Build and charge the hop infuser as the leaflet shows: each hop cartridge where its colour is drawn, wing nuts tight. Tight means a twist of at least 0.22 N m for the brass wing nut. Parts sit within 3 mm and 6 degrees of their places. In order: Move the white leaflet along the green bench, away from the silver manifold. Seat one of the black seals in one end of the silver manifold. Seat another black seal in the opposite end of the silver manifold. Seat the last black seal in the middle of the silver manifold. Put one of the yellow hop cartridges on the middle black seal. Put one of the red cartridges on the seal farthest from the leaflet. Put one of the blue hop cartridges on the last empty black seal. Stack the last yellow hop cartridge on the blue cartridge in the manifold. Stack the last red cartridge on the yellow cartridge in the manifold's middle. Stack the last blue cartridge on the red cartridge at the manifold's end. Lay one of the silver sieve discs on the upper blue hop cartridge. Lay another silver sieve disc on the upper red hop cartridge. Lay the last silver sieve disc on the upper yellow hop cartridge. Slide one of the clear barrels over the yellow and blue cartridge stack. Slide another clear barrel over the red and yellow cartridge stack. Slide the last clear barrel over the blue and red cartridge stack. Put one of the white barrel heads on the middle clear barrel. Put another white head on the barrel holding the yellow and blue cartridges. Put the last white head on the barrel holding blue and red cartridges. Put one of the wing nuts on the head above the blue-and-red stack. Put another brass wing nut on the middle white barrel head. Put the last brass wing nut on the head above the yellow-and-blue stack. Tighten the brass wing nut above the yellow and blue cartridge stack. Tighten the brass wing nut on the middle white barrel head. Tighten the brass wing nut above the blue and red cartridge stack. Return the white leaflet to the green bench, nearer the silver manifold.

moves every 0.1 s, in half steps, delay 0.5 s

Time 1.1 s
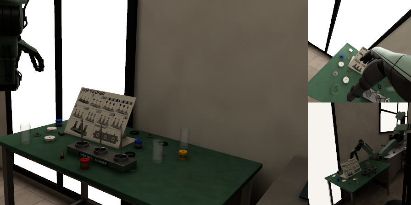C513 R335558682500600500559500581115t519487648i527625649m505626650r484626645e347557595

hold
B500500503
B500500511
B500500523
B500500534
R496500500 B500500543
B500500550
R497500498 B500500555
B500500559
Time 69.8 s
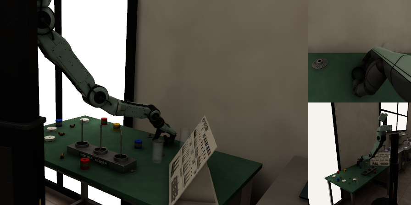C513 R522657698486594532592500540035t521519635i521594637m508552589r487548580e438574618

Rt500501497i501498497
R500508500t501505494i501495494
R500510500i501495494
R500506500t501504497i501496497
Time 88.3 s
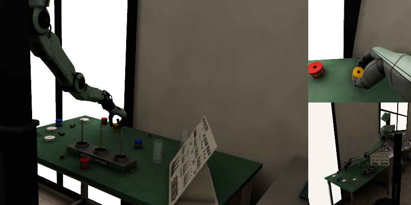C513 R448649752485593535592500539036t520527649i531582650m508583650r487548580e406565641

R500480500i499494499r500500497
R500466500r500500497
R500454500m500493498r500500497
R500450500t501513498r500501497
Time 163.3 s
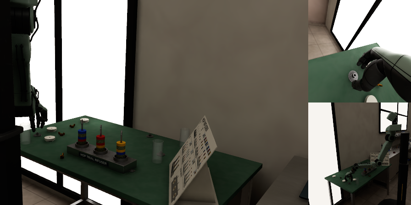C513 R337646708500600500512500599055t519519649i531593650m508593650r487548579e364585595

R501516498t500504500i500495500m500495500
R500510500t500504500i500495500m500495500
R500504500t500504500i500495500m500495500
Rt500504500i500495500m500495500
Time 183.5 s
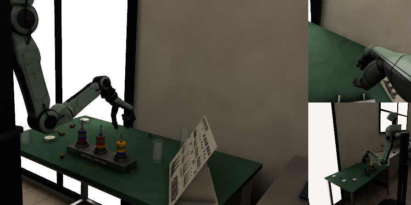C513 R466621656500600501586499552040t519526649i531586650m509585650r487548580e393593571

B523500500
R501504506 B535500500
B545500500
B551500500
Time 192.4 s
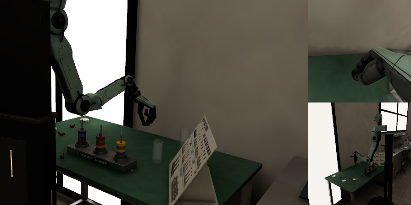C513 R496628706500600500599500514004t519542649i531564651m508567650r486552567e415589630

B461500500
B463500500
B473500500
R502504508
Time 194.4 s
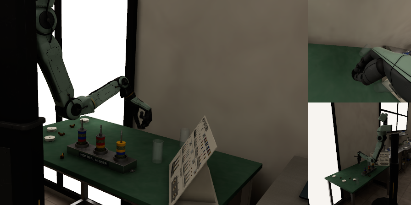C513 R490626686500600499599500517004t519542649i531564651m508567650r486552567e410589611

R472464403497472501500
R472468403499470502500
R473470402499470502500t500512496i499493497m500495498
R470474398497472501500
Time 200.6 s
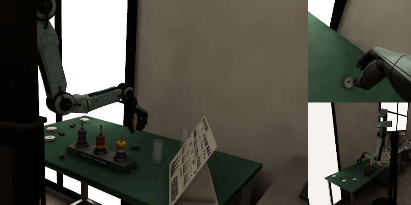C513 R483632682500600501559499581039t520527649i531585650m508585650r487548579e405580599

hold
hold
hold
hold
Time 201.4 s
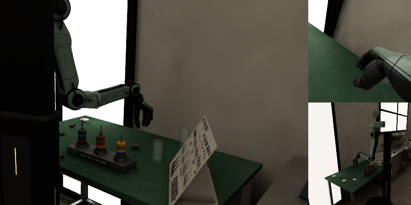C513 R490632704500600500559500580039t520527649i531585650m508585650r487548579e411580620

Rt500499500i500503501m500499499
Rt500490502i498513503m499488493
Rt500475502i496527502m498475473
Rt500467500i491529500m499470452
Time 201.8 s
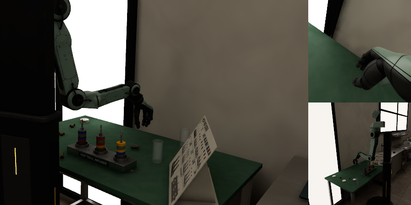C513 R490633704500600500559500580039t520527649i531585650m508585650r487548579e411580620

Rt500471497i491526496m501481452
hold
Rt500493498m501499488
Rm501500496
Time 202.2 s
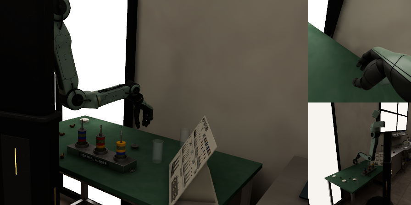C513 R490633704500600500559500580046t519521650i530594652m507578645r487548579e411580620

Rt500499500m500500498
R500496500498502499500t500504501i499497501
R498492499496504495500t500507501i499493501
R496484495493506488500t500510501i499490501
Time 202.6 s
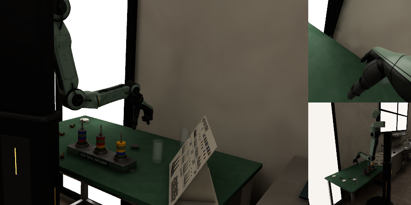C513 R490633704500600500559500580081t519489648i520624649m507553593r487548579e411580620

R491480487487510482500t500510500i500490500
R487482480481514478500i500491500
R485492471477516476500t500506499i500490500
R484502466477516476500t500504498i500490500
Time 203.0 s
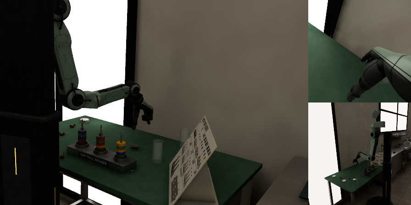C513 R490632704500600500560500580082t519488648i520624649m508553590r487548579e411580620

R484510466476516478500t500507500i500489500
R486518467475516477500t500509500i500494500
R486522470474516478500t500510500i500494500
R486526470472516480500t500505500i500499500
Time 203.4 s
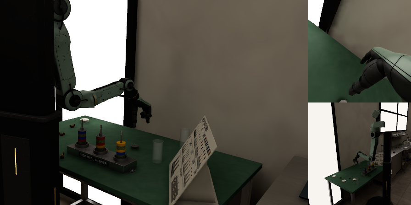C513 R488628700514598488567500574061t519501649i519610650m508553590r487548579e405581618

R488528471472516480500t501505500i501492500m500500498r500500499
R488532474472516480500t500501500i500498500m500500499r500500501
R489534476472516480500t500504500i500498500
R491536477471516482500t500505500i500496500r499500500
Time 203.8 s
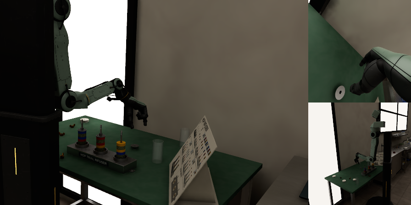C513 R486630692527592471575499566049t519508649i519599650m508553590r487548579e401582616

R493538481472516484500t500514499i501486499m500500497r500500497
R494538487473516487500t500501500i500501500m500500501r500500499
R495536492474514488500t500498500r500500501
R498530496480512490500
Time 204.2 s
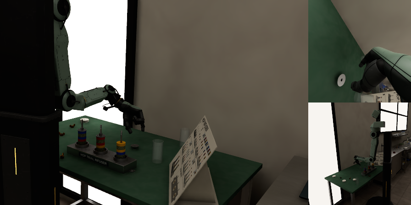C513 R484636685535579449582500557039t520514649i520593650m508553589r487548579e401581618

R498520499487508494500
R498510499492504497500
hold
hold
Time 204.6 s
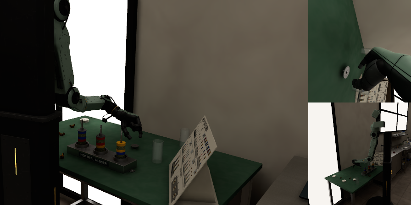C513 R482644679537558428589500545029t520522648i520588650m508552588r487548578e405578632

R500500500
hold
hold
hold
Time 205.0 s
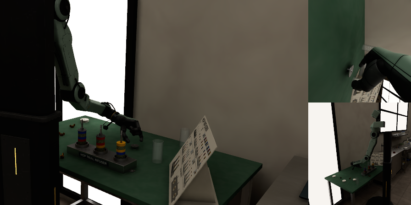C513 R481648679535550421592499540036t520518649i520594650m508553590r486548580e407576639

R503514499
R503526499
R502528501501500503500
R501526503
R500518500
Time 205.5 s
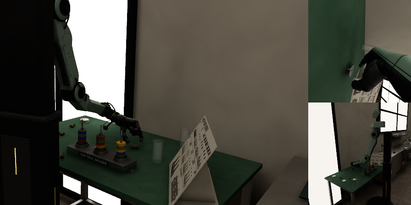C513 R481648679535550421592499540036t520518649i520594650m508553590r486548580e407576639

R500510500
R500506500
hold
hold
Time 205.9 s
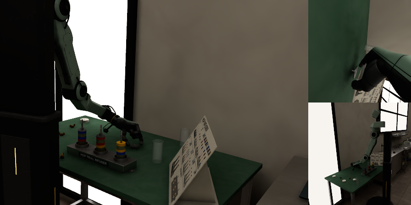C513 R482654679534550421592501540036t520518649i520594650m508553590r486548580e409574643

hold
Rt500503500i500499500
Rt500506500i500495500
Ri500492500
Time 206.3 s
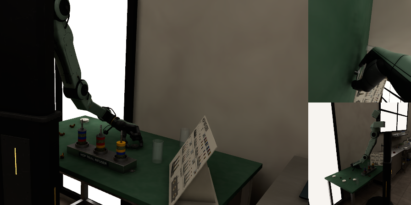C513 R482655679534550421592500540036t520518649i520594650m508553590r486548580e409574644

Rt500504500i500495500
Rt500504500i500496500
Ri500496500
Rt500504500
Rt500501500i500498500
Rt500505499i500495499m500500497r500500497
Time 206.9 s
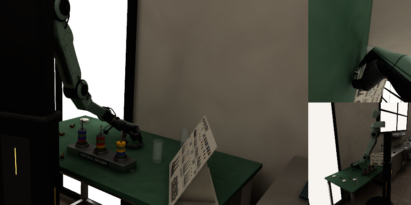C513 R482655679534550421592500540029t520523649i520590650m508553590r486548580e409574644

Rt500506499i500493499m500500496r500500496
Rt500508499i500492499
Ri501492499m500500496r500500496
Rt500508499m500500496
Rm500500496r500500497
Rm500500496r500501497
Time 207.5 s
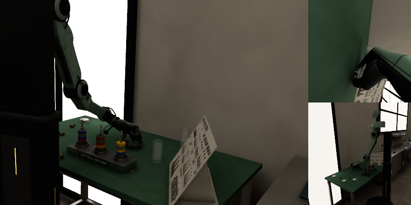C513 R482655679534550421592500540025t520526649i520586650m508553589r486548579e409574644

Rt500506499i500494499m500500496r500501497
Rt500504499i500496499r500501498
R500494500m500500501r500501500
R500488500
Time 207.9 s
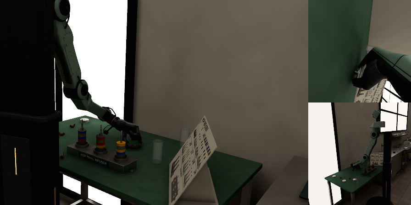C513 R482655679534550421592500540023t520526649i520585650m508553583r486548574e409574644

R498482499m500500503r500500502
R498474499
R500470500t500506499i501494499m500501500
R500472500t500507499i501493499m500500498r500500499
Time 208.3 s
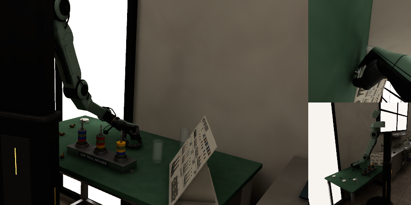C513 R482655679534550421592500540024t520526649i519585650m508553579r486549571e409574644

R500484500t500508499m500501497r500501498
Ri501492499m500500497r500501497
Rm500501497r500501497
hold
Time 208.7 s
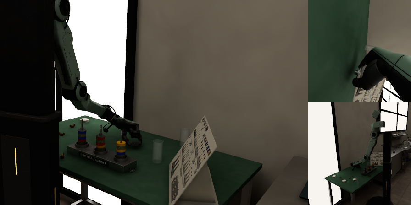C513 R482651679534551421592500540024t520526649i519586650m508553581r486550572e408575640

R500498500t500504499i501496499
R498496503503500499500m500499502r500499502
R497496508509498501500m500499504r500499503
R495494516517496506500i500496500r500499503
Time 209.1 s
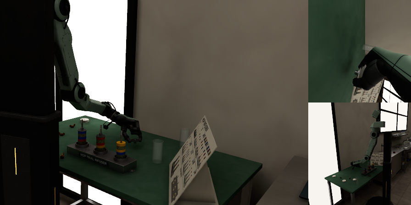C513 R482647679534551421592501540024t520527649i520586650m508553579r486551570e407576638

R490490522524496511500
R489486528529494514500t500506499i500494499
R489486528532494516500i501493499m500500499r500500499
R489488528532494516500t500507499i501492498m500500498r500501498
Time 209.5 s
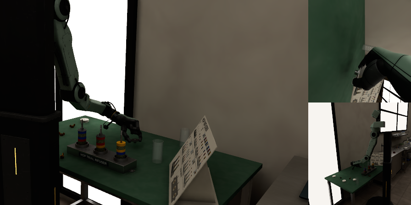C513 R482647679534551421592500540025t520526649i520586650m508554577r486551569e407576638

R491488530532494516500t500508499m500501497
R491490530534494517500m500501497r500501498
R491492530533494519500r500501498
R491492530531494518500t500496501i499505501m500499512r500498510
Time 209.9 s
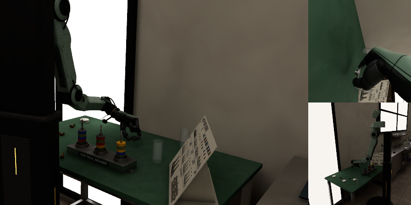C513 R480646685533566433590499543024t520526648i520586650m508553581r486550572e404579631

R492494528531494518500r500496509
R491496525528494516500r500497508
R494498513516496508500i500501501r500500503
R499500502505500503500m500500501
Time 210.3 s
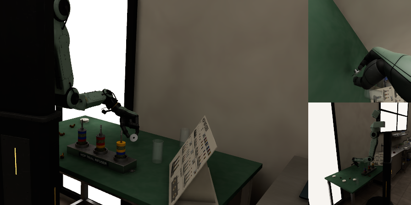C513 R477644693524587456588500548014t520533648i521579648m508554577r486551569e402581622

hold
R502500501500500500500
hold
R500500500
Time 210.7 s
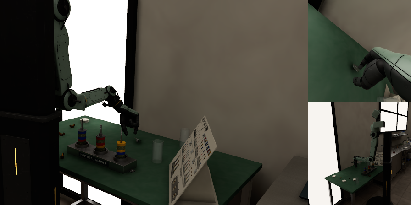C513 R474643699515596475586500551020t519529648i520584649m508552589r486547578e401581619

hold
hold
hold
hold
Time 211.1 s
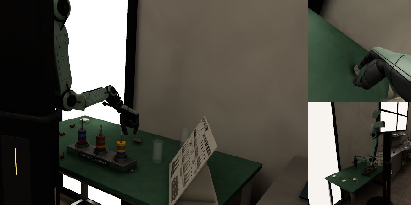C513 R474643700514596477586500552021t519529649i520584650m508552589r486548580e401581618

hold
B499500500
B492500500
B479500500
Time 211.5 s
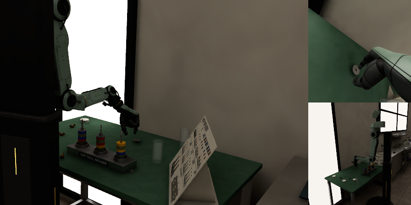C513 R474643700514596477586500552021t519529649i520584650m508552589r486548580e401581618

B466500500
B457500500
B453500500
B455500501
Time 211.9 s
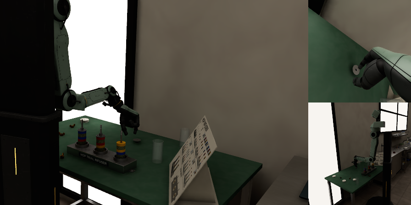C513 R474643700514596477586500552021t519529649i520584650m508552589r486548580e401581617

B463500501
B476500500
B490500500
hold
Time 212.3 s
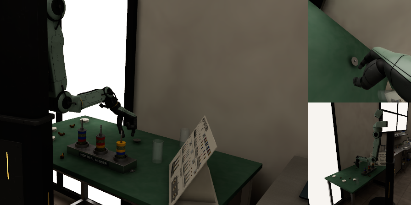C513 R471643687514596477586500552021t519529649i520584650m508552589r486548580e397581605

hold
Rt500499500i500502500m500500501 B500500500
Rt500490502i501508501m499500512
Rt500479502i504525502m498517540
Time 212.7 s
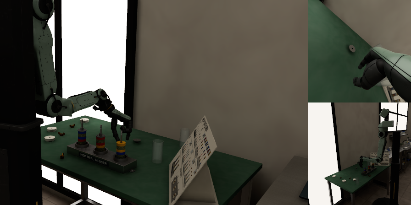C513 R465643671514597478586499552021t519529649i520584650m508552589r486548580e393581590

Rt500467500i506528501m497551555
Rt501473499i508526499m499567545
Rt501483498i507514498m502557519
Rt500490498i504509498m503523503
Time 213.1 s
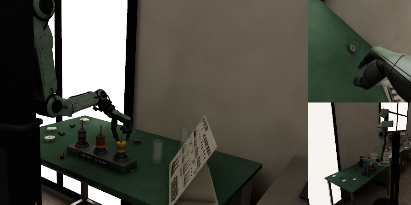C513 R466644672514596477586500552021t519529649i520585650m508552590r486548580e393581589

Rt500494498i502506498m502510499
hold
Rt500501500i501499500m500499500
R502492501501498503500t500506501i500494501m500493500
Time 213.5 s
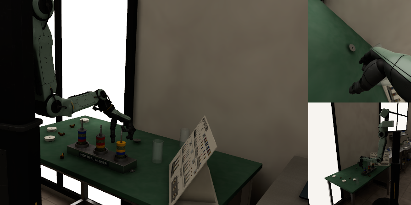C513 R466643671514596477586500552089t519497650i526615652m505596647r486548580e393581589

R504480505500498507500t499509501i500491501m500490500
R514468519500496514500t499510501i500490500m500489500
R526460538500494522500t500510500i500490500m500489500
R538466555500492526500t500510500i500491500m500495500
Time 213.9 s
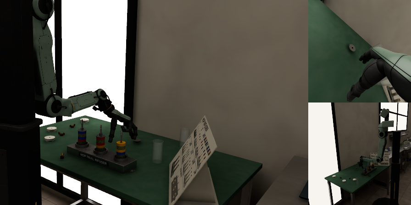C513 R465643671514596478586500552115t520487647i530624649m508624650r486548580e393581589

R547480568499492531500t500503500i500496500m500495500
R546494570501494529500t500504500i500497500
R539502561499494523500t500503500i500499500
R535508553498494522500t501512500i500495500m500495499r500500497
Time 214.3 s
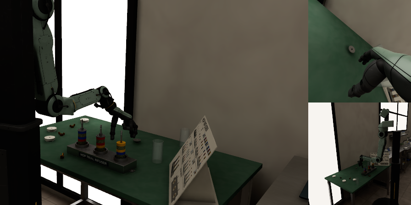C513 R467638674507597478584506554095t519498649i531613650m508612650r486548580e397580595

R529512544500494519500t500501500i500499500m501500500r500500501
R523520534502496515500m500501500r500500501
R519526529500496514500
R517526525500496512500
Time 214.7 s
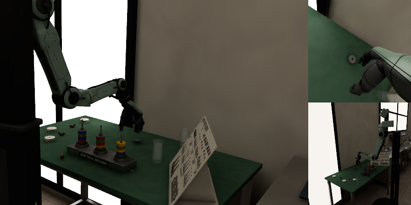C513 R475635687489597478578522558083t519504649i531607650m508606650r486548580e409574609

R511524516501496510500
R505522508500498507500t500499500
R502514501501500503500
hold
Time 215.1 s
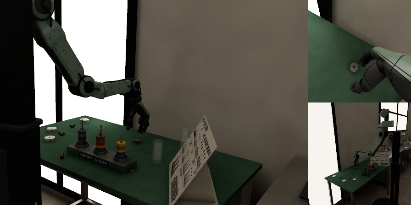C513 R481638697475594475571535561077t520509649i531605650m508605650r486548580e423564622

hold
hold
hold
R498514499502498494500
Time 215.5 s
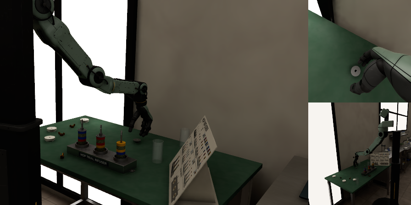C513 R483643700468591473566542562079t519507649i531605650m508606650r486548580e432554631

R496526500502496489500
R492528497501498491500
R495522497
R496516495
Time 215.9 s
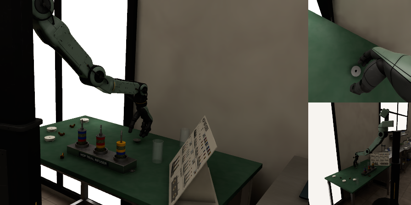C513 R483643700467591474566542562079t519507649i531605650m508606650r486548580e432554630

R498510496
R496504495
R493502493
R493502493
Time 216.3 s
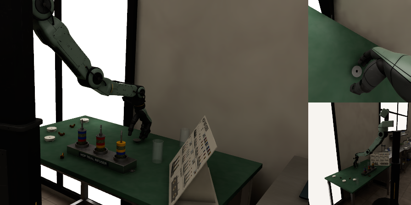C513 R483648700473593474567538564080t519507649i531605650m508606650r486548580e429556629

R493500496i500501500
R495498497
R496494495
R494490494
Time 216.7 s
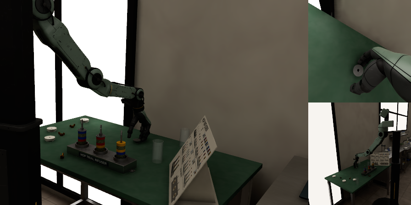C513 R482650699473593474567537564079t519507649i531605650m508606650r486548580e429557629

R493488493
R493490493
R491492492
R491492492
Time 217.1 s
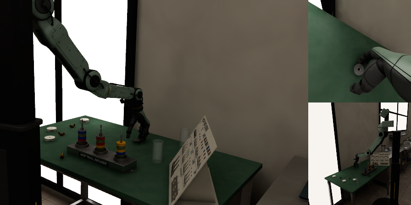C513 R481650698473593474567537564080t519507649i531606650m508606650r486548580e427559627

R491490492
R489490488
R487486487
R484486485
